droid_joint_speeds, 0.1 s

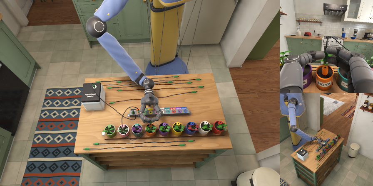R joints 59 61 -114 91 67 -45 158, 870 -605 1038, 94 -35 -1, -35 -94 0, 3, tips 0 -15 159, 15 8 161, -15 12 160. Torso joints 920. Base. Camera 1235 -768 2071, -48 15 -87, 37 93 -4

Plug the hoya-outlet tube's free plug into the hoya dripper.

[-0.03, -0.04, 0.00, -0.07, 0.05, 0.03, -0.03, 1.00, 0.000, 0.000, 0.000, 0.000, -0.010, -0.010, 0.000, -0.015, -0.009, -0.001, 0.000, 0.000, 0.00]
